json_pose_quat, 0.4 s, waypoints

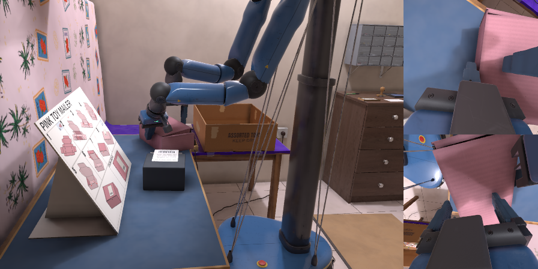R 482 33 93, 2 1 -100, 92 40 3, 93. L 575 98 58, 22 -50 -84, -92 -40 0, 0. Base. Camera 535 1363 467, -12 -94 -30, -99 12 3
{"right": {"position": [0.482, 0.033, 0.093], "rotation": [0.008, 0.546, 0.837, 0.010], "gripper": 0.093}, "left": {"position": [0.575, 0.098, 0.058], "rotation": [0.157, 0.802, -0.525, 0.238], "gripper": 0.000}, "base": [0.000, 0.000, 0.000]}

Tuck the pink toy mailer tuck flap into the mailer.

{"right": {"position": [0.473, 0.029, 0.076], "rotation": [0.001, 0.547, 0.837, -0.001], "gripper": 0.092}, "left": {"position": [0.576, 0.098, 0.059], "rotation": [0.156, 0.802, -0.525, 0.238]}}
